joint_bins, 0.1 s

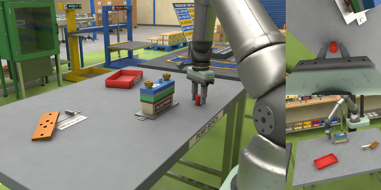R joints 38 43 -20 91 18 49 54, 389 -452 24, 0 0 -100, 87 -50 0, 42. Torso joints 498. Base. Camera 6 487 383, 54 -78 -32, -83 -56 -1

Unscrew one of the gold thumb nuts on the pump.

128 127 127 128 128 129 129 97 128 128 128 128
